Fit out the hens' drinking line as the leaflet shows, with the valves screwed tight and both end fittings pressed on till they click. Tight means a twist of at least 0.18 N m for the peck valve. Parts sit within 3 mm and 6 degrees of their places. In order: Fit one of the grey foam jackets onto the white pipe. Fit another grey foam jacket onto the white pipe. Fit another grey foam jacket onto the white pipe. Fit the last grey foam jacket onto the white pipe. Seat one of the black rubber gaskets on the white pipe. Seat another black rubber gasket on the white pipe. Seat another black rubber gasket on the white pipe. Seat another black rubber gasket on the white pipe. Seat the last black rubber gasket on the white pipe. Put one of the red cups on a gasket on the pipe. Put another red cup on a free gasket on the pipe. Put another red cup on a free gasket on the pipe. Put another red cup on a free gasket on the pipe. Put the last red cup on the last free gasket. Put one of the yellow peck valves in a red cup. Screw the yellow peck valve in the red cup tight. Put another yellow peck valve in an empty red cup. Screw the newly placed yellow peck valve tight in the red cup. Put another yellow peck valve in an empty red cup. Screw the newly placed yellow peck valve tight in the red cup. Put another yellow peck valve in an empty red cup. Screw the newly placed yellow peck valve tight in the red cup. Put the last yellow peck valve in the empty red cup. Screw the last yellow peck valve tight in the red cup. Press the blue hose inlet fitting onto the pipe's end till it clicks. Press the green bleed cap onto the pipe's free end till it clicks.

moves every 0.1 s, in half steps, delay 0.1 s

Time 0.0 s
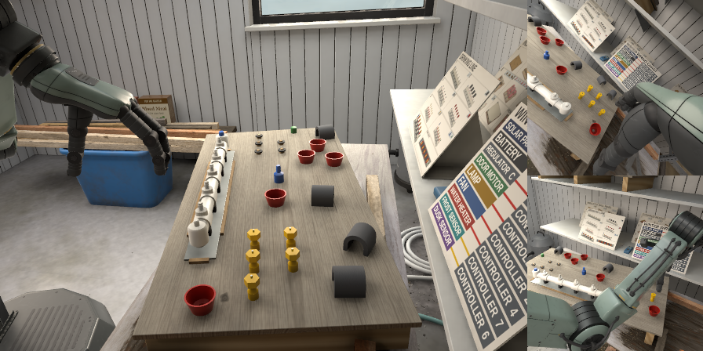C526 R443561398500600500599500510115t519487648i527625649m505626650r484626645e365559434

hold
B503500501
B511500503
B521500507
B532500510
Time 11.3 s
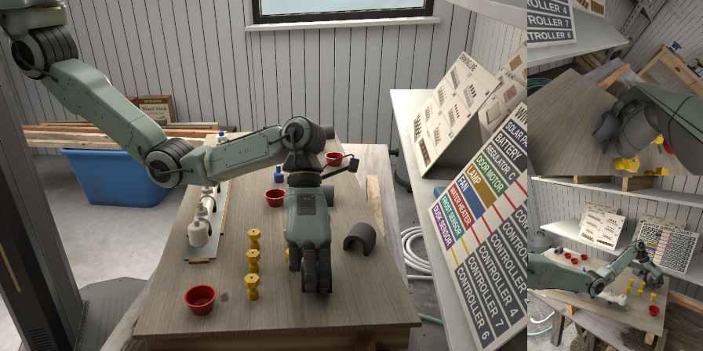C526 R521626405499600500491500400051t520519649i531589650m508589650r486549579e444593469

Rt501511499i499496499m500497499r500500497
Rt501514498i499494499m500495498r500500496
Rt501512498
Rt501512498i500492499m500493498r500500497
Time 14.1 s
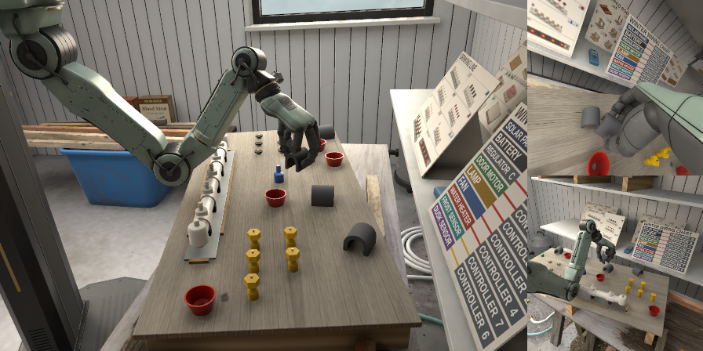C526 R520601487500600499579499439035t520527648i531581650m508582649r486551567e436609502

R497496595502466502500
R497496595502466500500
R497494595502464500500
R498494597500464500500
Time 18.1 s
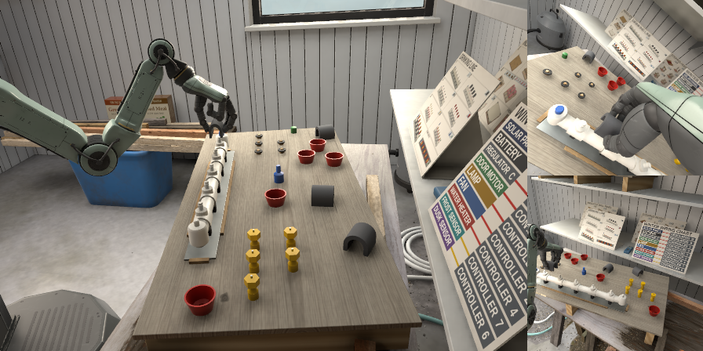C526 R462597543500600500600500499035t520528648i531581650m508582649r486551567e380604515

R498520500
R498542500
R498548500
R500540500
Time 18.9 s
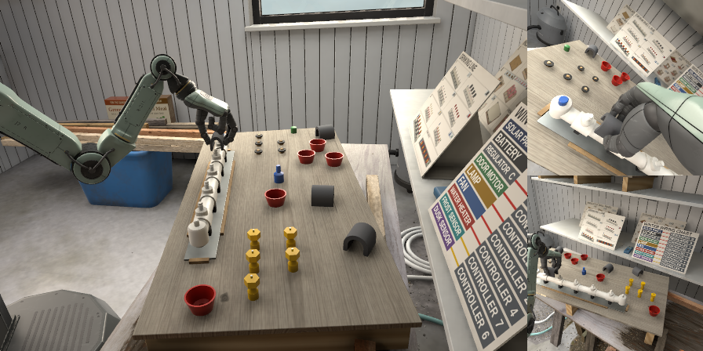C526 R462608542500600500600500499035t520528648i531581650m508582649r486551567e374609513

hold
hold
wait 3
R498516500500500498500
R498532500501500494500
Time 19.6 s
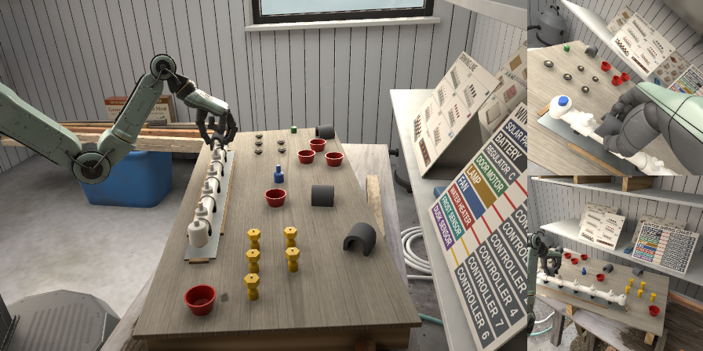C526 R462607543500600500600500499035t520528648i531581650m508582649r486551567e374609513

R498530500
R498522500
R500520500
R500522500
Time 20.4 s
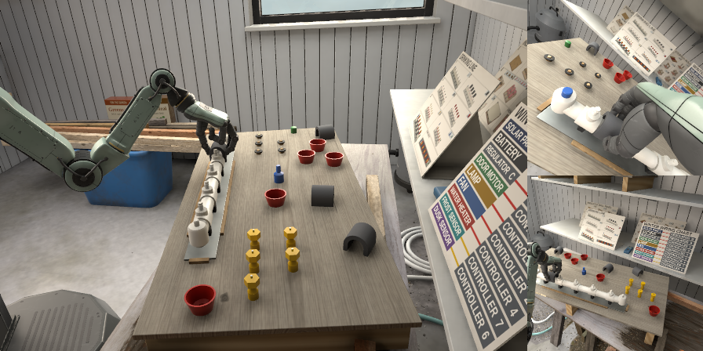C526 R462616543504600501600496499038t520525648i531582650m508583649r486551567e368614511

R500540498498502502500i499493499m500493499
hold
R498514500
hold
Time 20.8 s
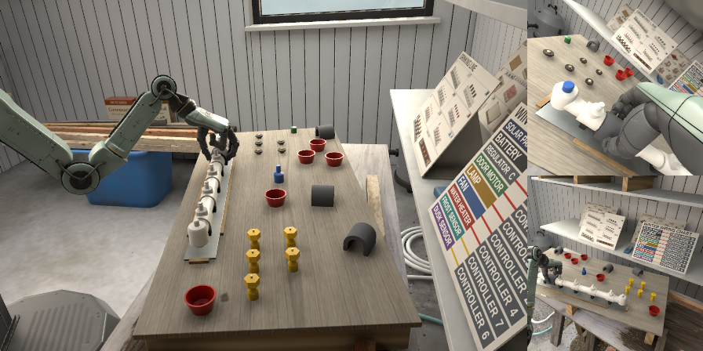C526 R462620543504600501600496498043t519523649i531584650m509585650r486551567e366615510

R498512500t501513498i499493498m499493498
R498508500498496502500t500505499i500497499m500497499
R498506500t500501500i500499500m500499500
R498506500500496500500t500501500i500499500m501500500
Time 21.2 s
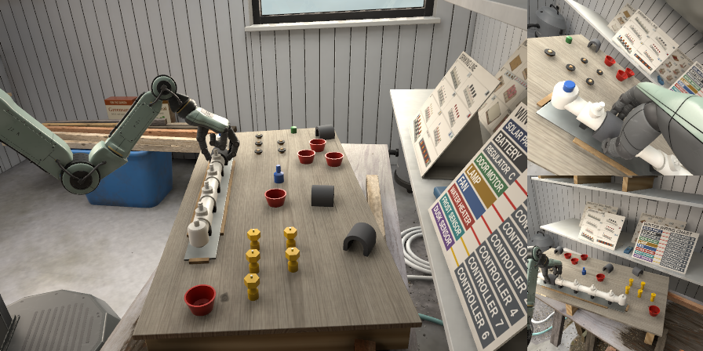C526 R462620543503600500600497500047t520520649i531586650m508586651r486551567e366615510

R498506500500498500500t500501500i500499500
Rt500501500i500500499m500500499
Rt500499500i500501500m500502500
Rt499496499i499507499m499507499r500499504
Rt500494499i499511499m499511499r500499506
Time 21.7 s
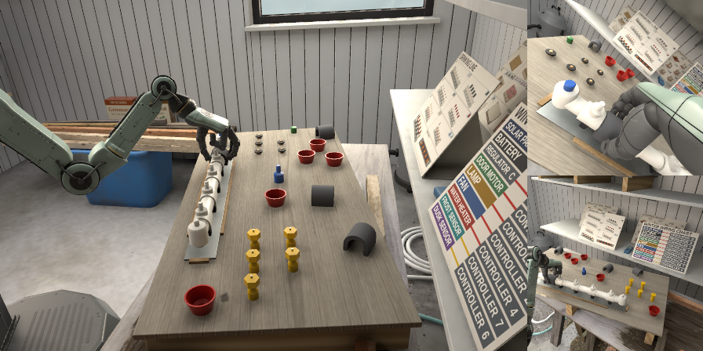C526 R462621543504600500600496500052t520518649i531589650m509589651r486551567e366616510

Rt500493500i499511499m499510499r500499506
Rt500497500i500505500m500504500r500499506
R500498500t500501500i500500501r500499506
R500484500t500499500i500502500m500502500r500499505
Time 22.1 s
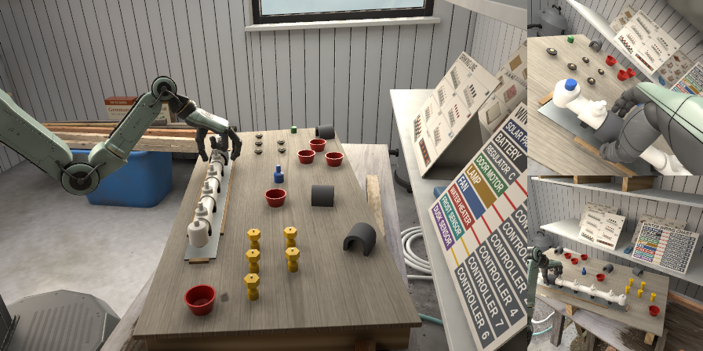C526 R462621543503600500600497500070t519511648i530600649m508600650r486550575e366616510

R500466500t500497500i500504500m500504500
R500454500
R500450500
R506450507498492500500
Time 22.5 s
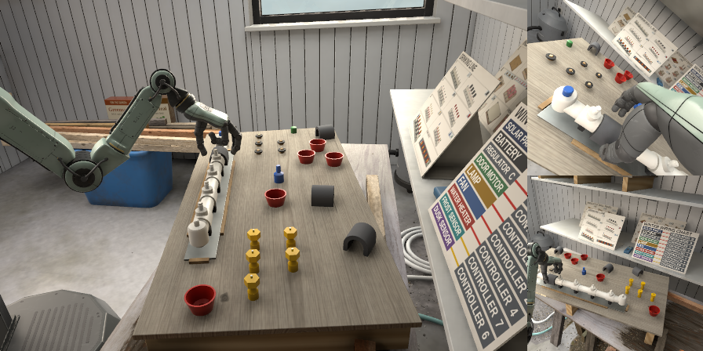C526 R462615543503600500600497500075t519509648i530603650m508603650r486549580e369614511

R515450519496482501500
R521462528494474501500
R521478530492468500500
R521490528491464498500
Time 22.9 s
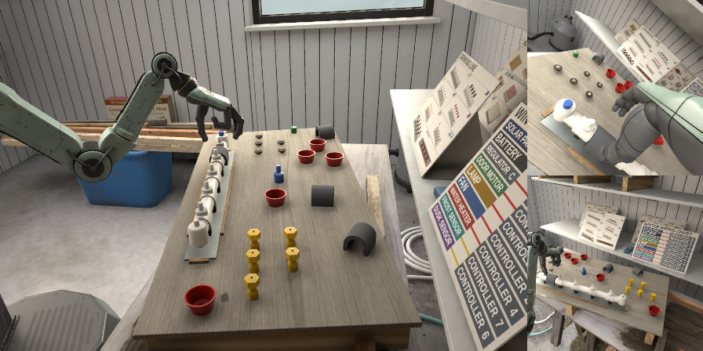C526 R464605546503600498599497513076t519509648i530604650m508603650r486549580e376607514

R518496527493464497500
R516498525493466497500
R516500525493466495500
R516502525493464495500
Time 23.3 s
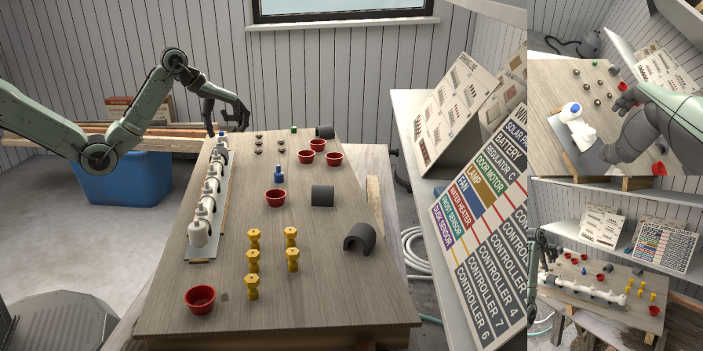C526 R469603552506600492592498539076t519509648i530604650m508603650r486549580e380603515

R518502525495464495500
R518504525495466495500
R516504523495466495500
R516504523495466495500
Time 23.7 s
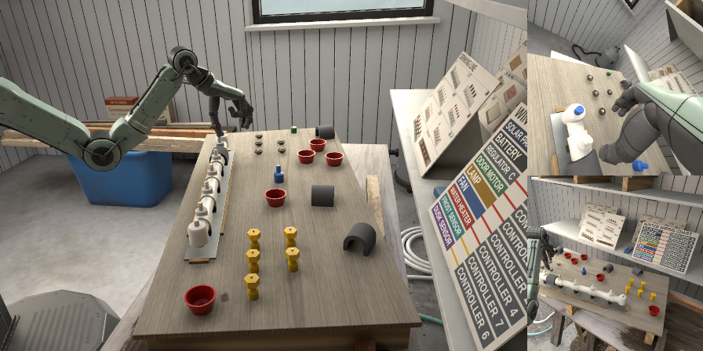C526 R473604558511599489578498563076t519509648i530604650m508603650r486549580e384600516

R516504523496466493500
R516504523496466493500
R516506523496466493500
R516506523496464493500
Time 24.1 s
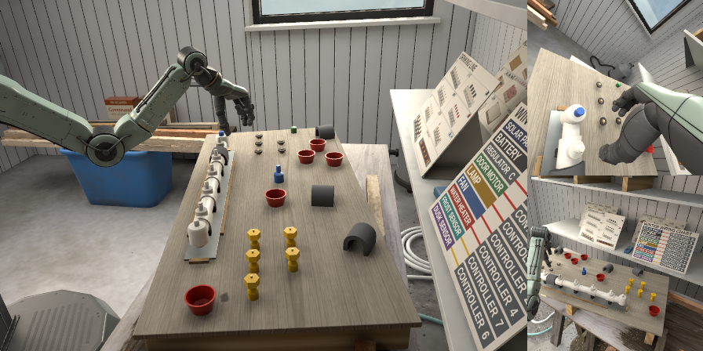C526 R477605563519597488558499581076t519509648i530604650m508603650r486549580e387597516

R516506523496464493500
R516504523496466493500
R516506523498466492500
R516504523500466492500
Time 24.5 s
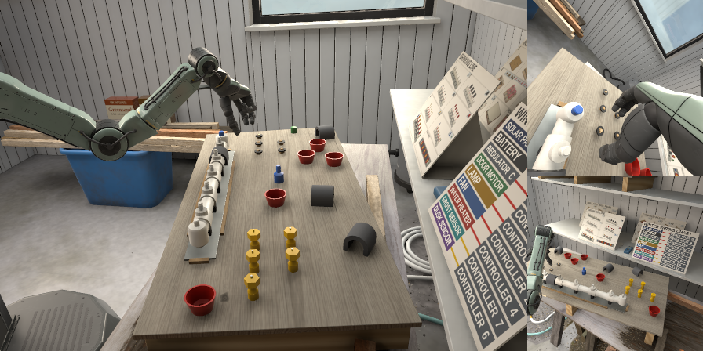C526 R481606568527596491534500594076t519509648i530604650m508603650r486549580e390593517

R515506521500466492500
R518506523500466492500
R518506523500464492500
R520506524500464492500
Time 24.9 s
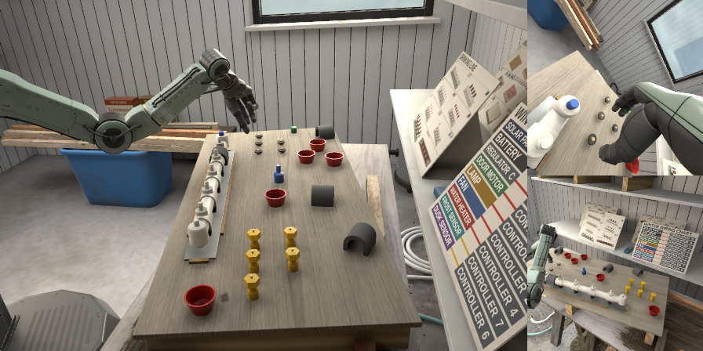C526 R485607574534594498507499600076t519509648i530604650m508603650r486549580e394588517

R523508530500466492500
R527508535501474494500
R530508540501484496500
R524506533502492498500
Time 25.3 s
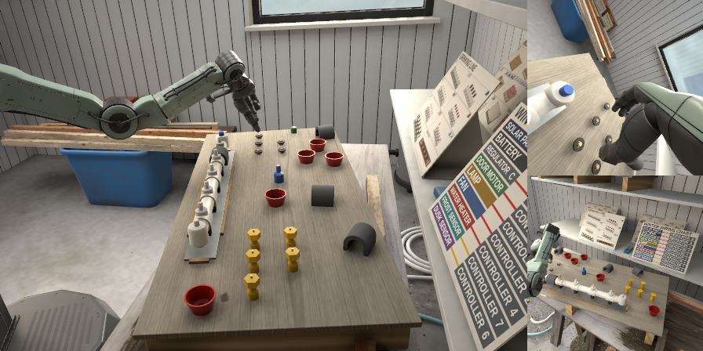C526 R490609581539592507482500598076t519509648i530604650m508603650r486549580e400577519

hold
R500500502
hold
hold
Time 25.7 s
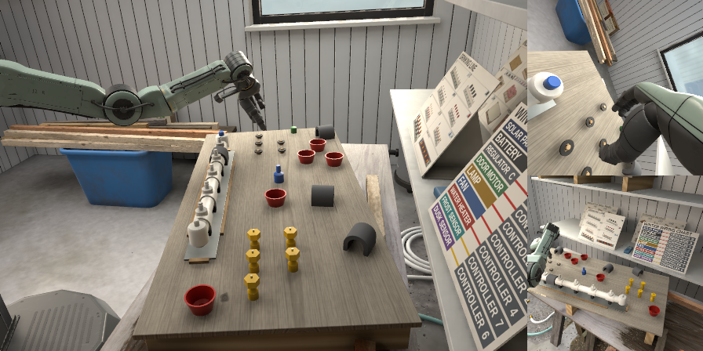C526 R493610585539592509479500598076t519509648i530604650m508603650r486549580e403571521

B503500500
B510500500
B521500500
R504504501500500500500 B532500500
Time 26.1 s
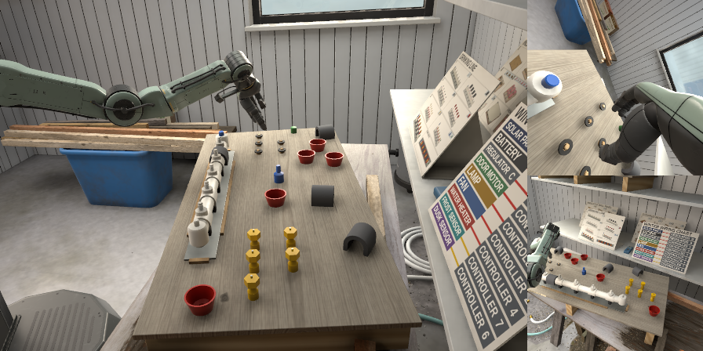C526 R494609586540591509479500598076t519509648i530604650m508603650r486549580e404571521

B541500500
B548500500
B553500500
B556500500
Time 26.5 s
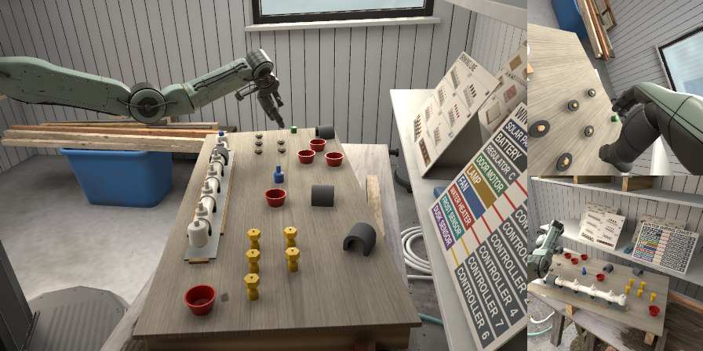C526 R512610590540591509479500598076t519509648i530604650m508603650r486549580e421571525

B556500500
B554500500
B549500500
B542500500
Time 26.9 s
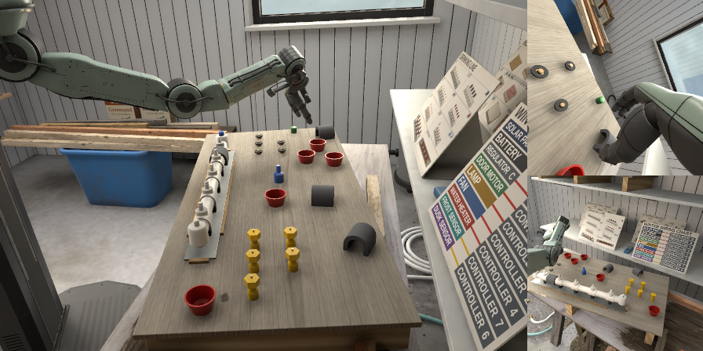C526 R536610596540591509479500598076t519509648i530604650m508603650r486549580e445571531

B533500500
B524500500
B513500500
hold
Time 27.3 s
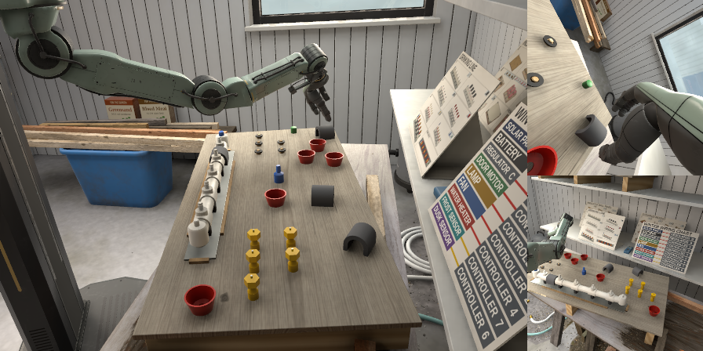C526 R551610600539591509479500598076t519509648i530604650m508603650r486549580e460571535

hold
hold
hold
hold
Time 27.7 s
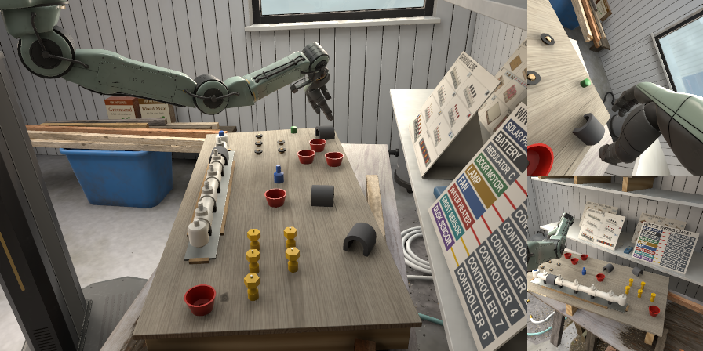C526 R551610600540591509479500598076t519509648i530604650m508603650r486549580e461571535

hold
hold
hold
hold
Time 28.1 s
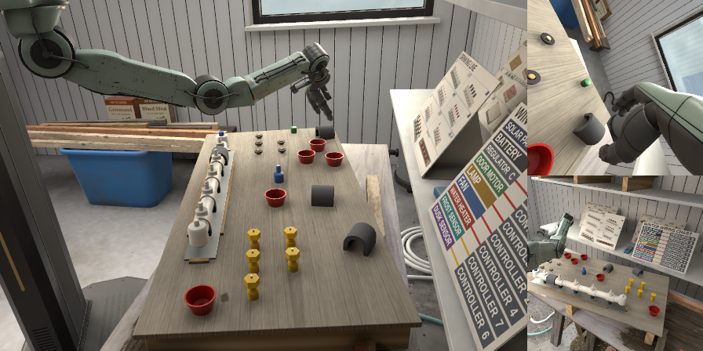C526 R551610600540591509479500598076t519509648i530604650m508603650r486549580e461571535

R500520500
R500536500
R500528500
hold
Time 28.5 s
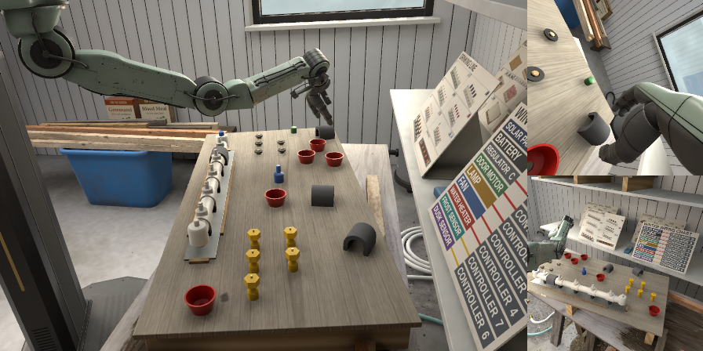C526 R551615600540591509479500598076t519509648i530604650m508603650r486549580e460572535

R500500500
hold
R500504500t500504500i500498500m500498500
R498528502t500507500i500495500m500495500
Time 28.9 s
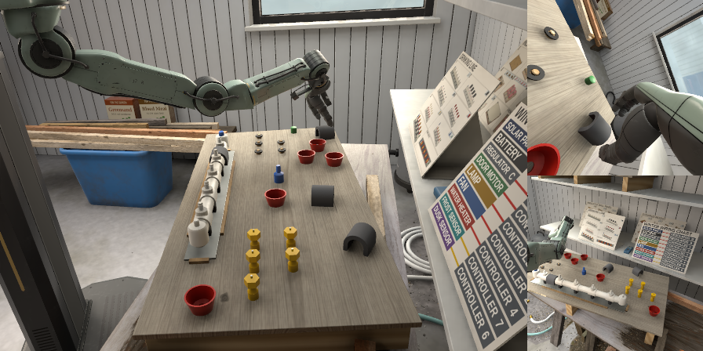C526 R552615600540591509479500598076t519509648i530604650m508603650r486549580e460572535

R497552505i500495500m500495500
R497552503t500505500i500495500m500495500
R498538500t500504500i500495500m500495500
R500520500t500504500i500495500m500495500
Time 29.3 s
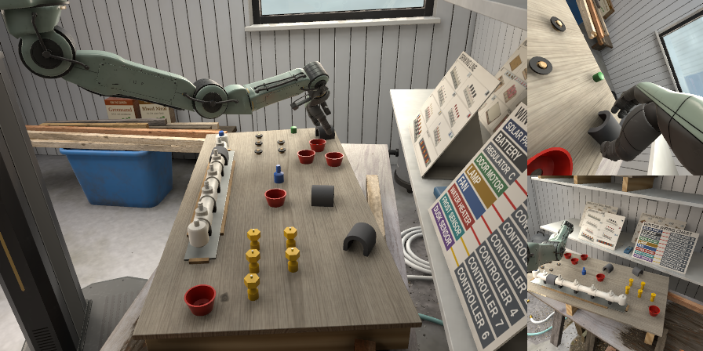C526 R551625600540591509479500598062t519516648i530597650m508597650r486549580e460574535

Rt500504500i500495500m500495500
Rt500503500i500495500m500495500
Rt500503500i500495500m500495500
Rt500504500i500495500m500495500
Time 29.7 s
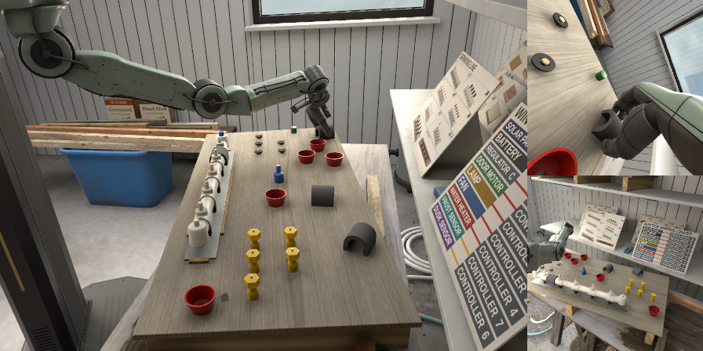C526 R551626601540591509479500598052t519520648i530591650m508591650r486549580e459574535

Rt500499500i500501500m500499500
Rt500504500i500499500m500499500r500500499
Rt501510499i500496499m500497499r500500496
Rt501513498i500494499m500495498
Rm500494498r500500496
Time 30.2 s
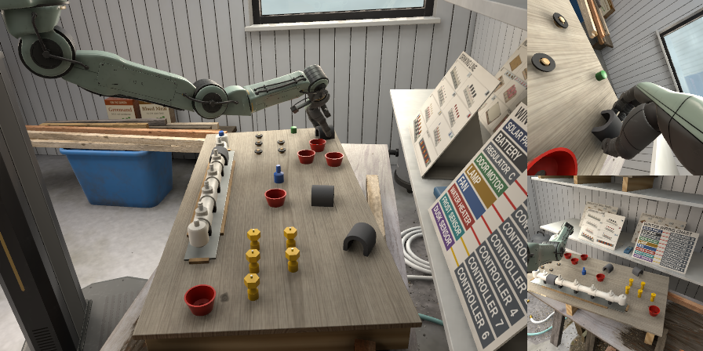C526 R551626600540591509479500598048t520522649i531590650m508589650r486549577e459574535

Rt501512498i499493499m500493498r500500497
Ri499492499r500500497
Rm500493499r500501497
Rt500512499r500501497
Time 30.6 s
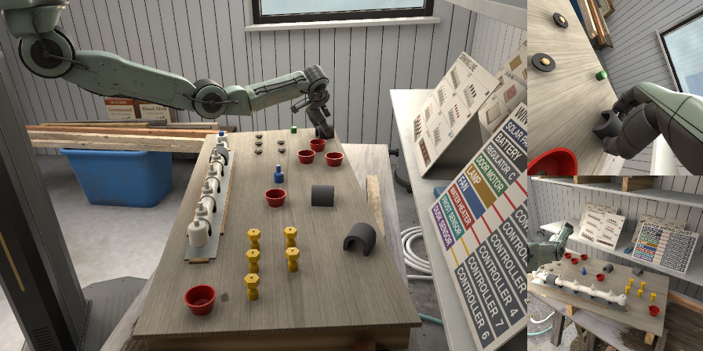C526 R551626601540591509479500598044t520524648i530587650m508586649r487549573e459574535

hold
R500492500i500494499m500494498r500501497e500494500
R500480500e500482500
R500468498t501512498i500493499m500492498r500501498e500468500
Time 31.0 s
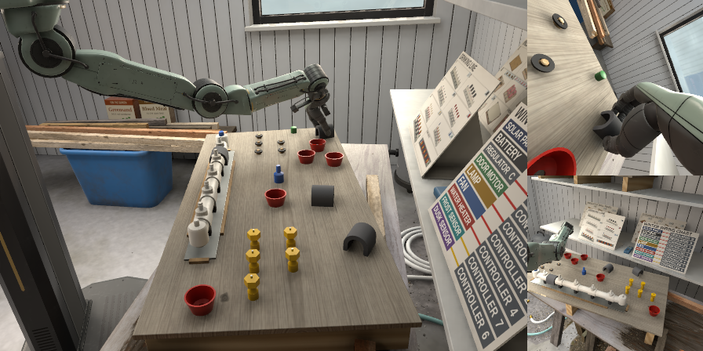C526 R551625601540591509479500598041t519526649i531586650m508585649r486550569e459574535

R500456498e500460500
R500448500e500458500
R500452500e500460500
R500460500e500460500
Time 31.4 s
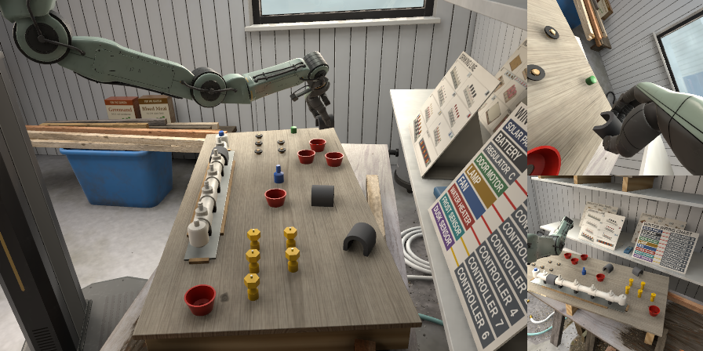C526 R551615600540591509479500598038t520526648i531584649m509583649r486551568e459566535

R500462500e500460500
R500460500e500460500
R500460500t501512498i499494499m499494499r500501499e500460500
R500462500e500460500
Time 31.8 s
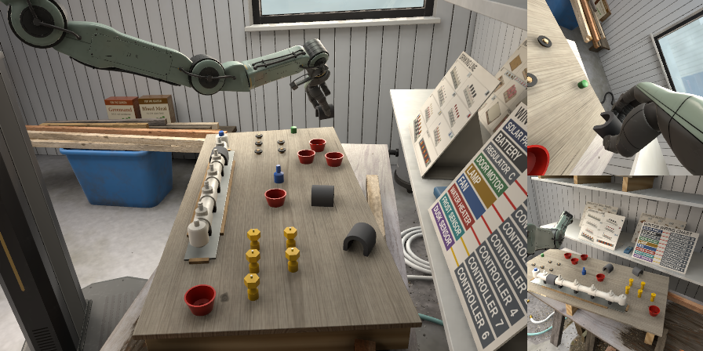C526 R551606600540591509479500598037t520527648i531584649m509583649r486551568e459557535

R500462500e500462500
R500462500e500462500
R498462500e500462500
R498460500e500460500
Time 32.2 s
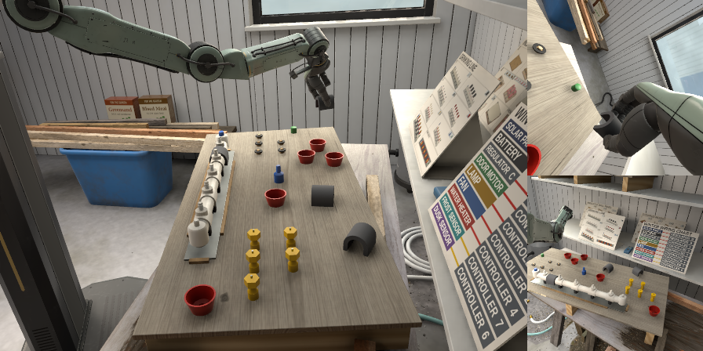C526 R551598600540591509479500598036t520528648i530583649m508582650r486552567e460548535

R500464500e500458500
R500474500e500460500
R500486500
hold
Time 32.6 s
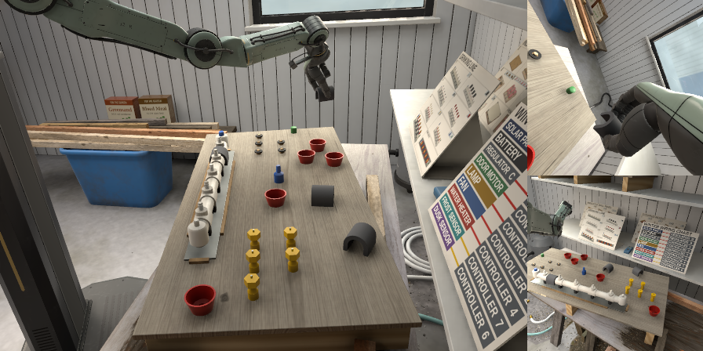C526 R551591600540591509479500598035t520528648i530583649m508582650r486552567e459539535

hold
hold
hold
B498500500
B489500500
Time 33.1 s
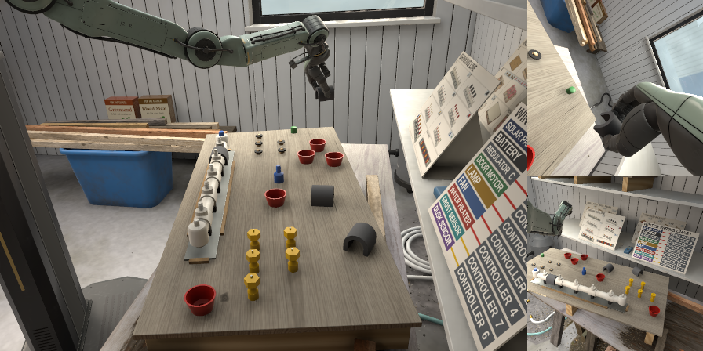C526 R551591600540591509479500598035t520528648i530583649m508582650r486552567e459539535

B477500500
B470500500
B473500500
B485500500
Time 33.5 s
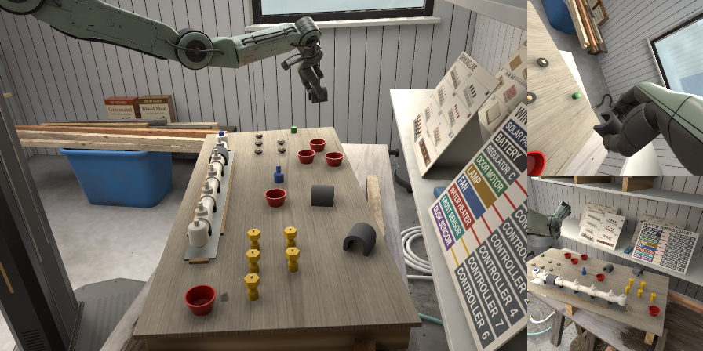C526 R543591598540591509479500598035t520528648i530583649m508582650r486552567e451538533

hold
hold
hold
hold
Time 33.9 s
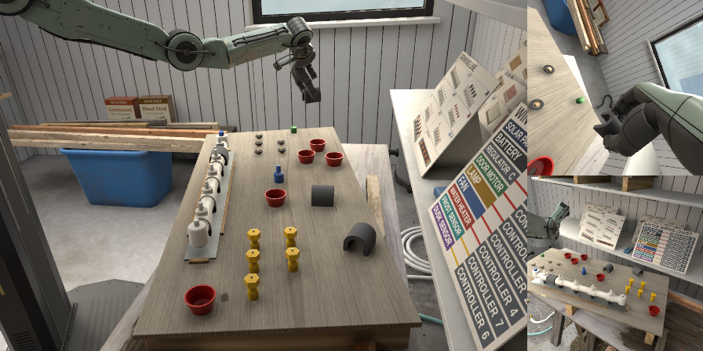C526 R540591598540591509479500598035t520528648i530583649m508582650r486552567e447539532

hold
hold
hold
R489494488500502500500t500511497
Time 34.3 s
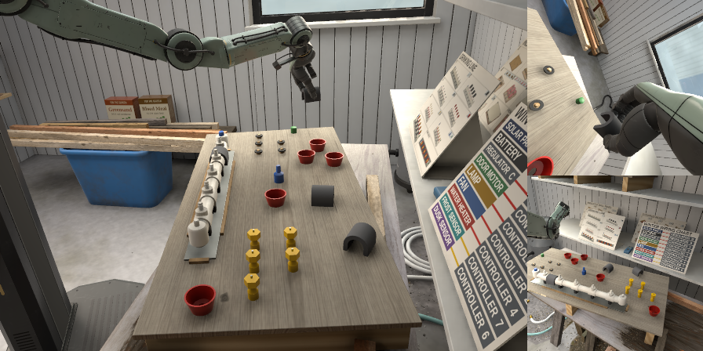C526 R539590597540591509479500598035t520528648i530583649m508582650r486552567e447539532

R473484473500504500500
R468484466500506500500
R465494465500510500500
R463504463500516500500
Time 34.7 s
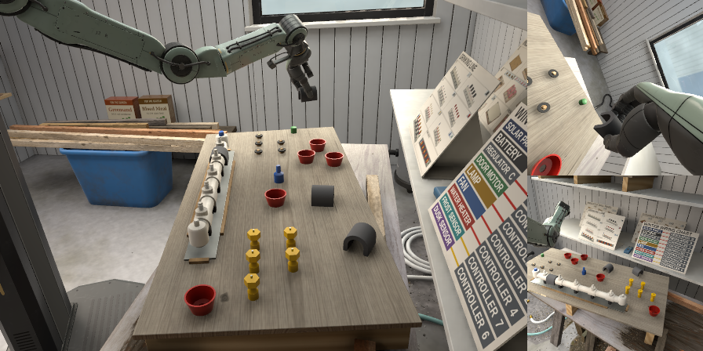C526 R535588593540591508481499598035t519529648i530583649m508582650r486552567e443548529

R460506460500518502500
R458504458498522502500
R455506455498530500500
R453508455498536500500
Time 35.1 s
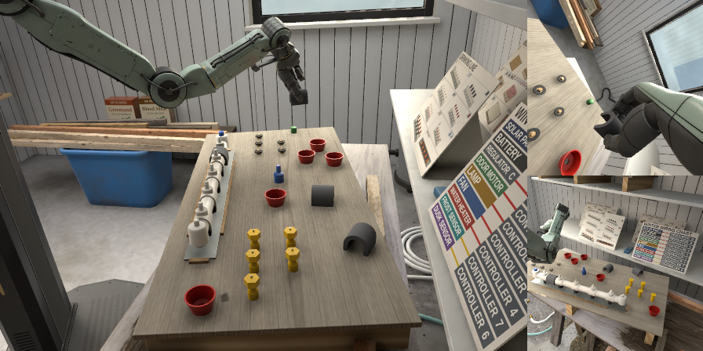C526 R526589584541591503495499600035t519529648i530583649m508582650r486552567e432563525

R455510455500536500500
R455508455500536502500
R455508455498536502500
R455508457498536500500
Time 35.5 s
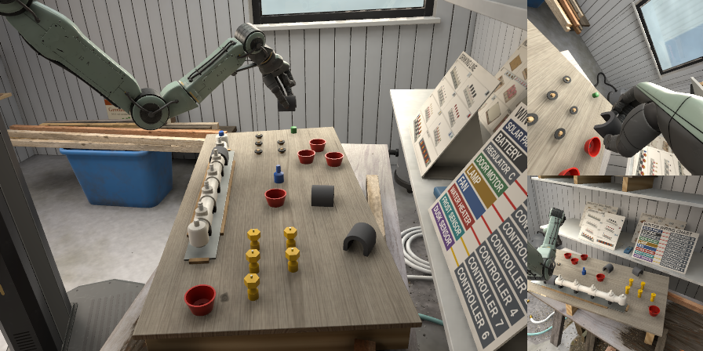C526 R516590574540591492522499597035t519529648i530583649m508582650r486552567e419576521

R455508457498536500500
R455506457498536500500
R457506457498538500500
R457508455498538502500
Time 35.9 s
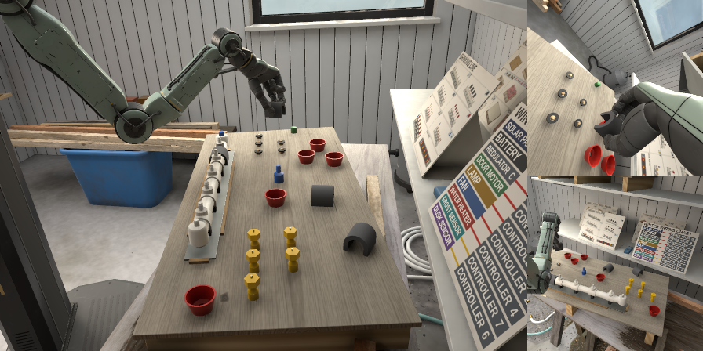C526 R506592564536591481548499588034t519529648i530583649m508582650r486552567e407584518

R457508457498536502500
R457506457498536500500
R457506455498536500500
R457508455498536500500
